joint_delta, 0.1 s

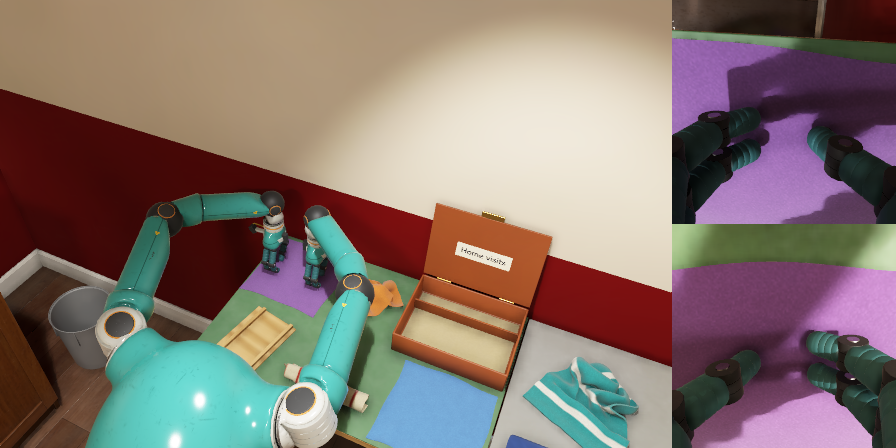R joints 126 26 -84 48 98 -87 -130, 639 15 19, 0 0 -100, -100 0 0, 30, tips 0 -24 146, 12 22 147, -12 23 147. L joints 131 52 -101 70 -70 76 42, 640 155 21, 1 -1 -100, 100 0 1, 30, tips 0 24 145, 12 -23 147, -12 -23 146. Torso joints 302. Base. Camera -461 -559 1336, 68 32 -66, 43 -90 0

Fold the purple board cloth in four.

R498499500500499501500501t500500500i500500500m500500500 L496499499500498496500500t500500500i500500499m500499500 B500500500
